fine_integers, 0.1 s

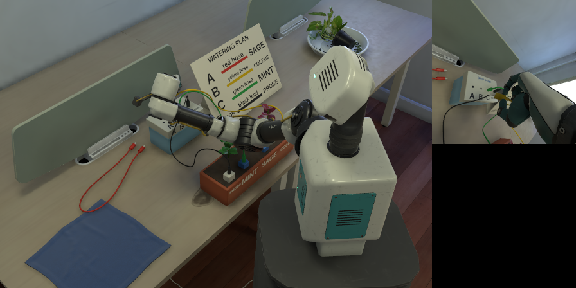R 401 -579 273, -27 -27 -93, 30 -94 18, 2, tips 18 36 106, 21 60 108, 7 45 63, -10 42 56, -22 42 51. Base. Camera 306 761 1296, -3 -74 -68, -100 4 0
40121,-57949,27318,28459,4021,-4513,177,1845,3588,10627,2077,6031,10781,671,4500,6286,-1036,4206,5633,-2160,4177,5134,0,0,0

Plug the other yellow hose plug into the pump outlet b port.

40192,-59431,26923,28045,3982,-5198,0,1882,4866,9910,2103,4740,9988,671,4502,6278,-1058,4234,5602,-2104,4090,5187,16,9,0
